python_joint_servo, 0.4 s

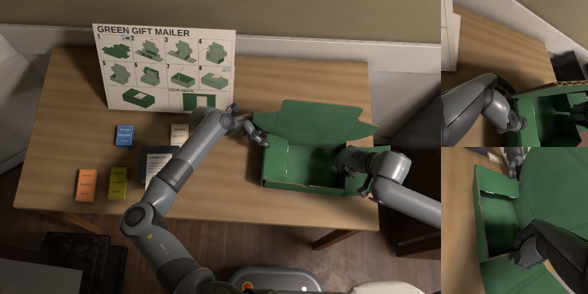R joints 30 66 -54 127 47 -59 28, 477 -147 57, -12 -11 -99, 77 62 -16, 0, tips 16 40 123, 24 51 123, 6 45 64, -14 43 56. L joints 41 49 -47 84 107 -57 45, 579 90 69, -48 -80 -36, -78 20 60, 30, tips 19 -13 124, 26 -74 125, 6 -44 69, -13 -41 61. Torso joints 661. Base. Camera 124 204 1213, 35 2 -94, 3 -100 -2
right.servo_j([0.528, 1.157, -0.944, 2.218, 0.828, -1.028, 0.495])
right.gripper.move(0.000)
right.move_thumb(0.016, 0.040, 0.123)
right.move_index(0.024, 0.051, 0.123)
right.move_middle(0.006, 0.045, 0.064)
right.move_ring(-0.014, 0.043, 0.056)
left.servo_j([0.717, 0.857, -0.825, 1.458, 1.870, -0.993, 0.781])
left.gripper.move(0.030)
left.move_thumb(0.019, -0.013, 0.124)
left.move_index(0.026, -0.074, 0.125)
left.move_middle(0.006, -0.044, 0.069)
left.move_ring(-0.013, -0.041, 0.061)
torso.move(0.661)
base.move(0.000, 0.000, 0.000)

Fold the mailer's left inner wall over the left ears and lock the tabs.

right.servo_j([0.582, 1.138, -0.950, 2.167, 0.974, -1.055, 0.402])
right.move_thumb(0.028, 0.062, 0.114)
right.move_index(0.023, 0.037, 0.116)
right.move_ring(-0.013, 0.042, 0.056)
left.servo_j([0.713, 0.853, -0.827, 1.456, 1.871, -0.994, 0.770])
left.gripper.move(0.029)
left.move_thumb(0.016, -0.014, 0.123)
left.move_index(0.026, -0.073, 0.125)
left.move_middle(0.006, -0.044, 0.072)
left.move_ring(-0.013, -0.040, 0.064)
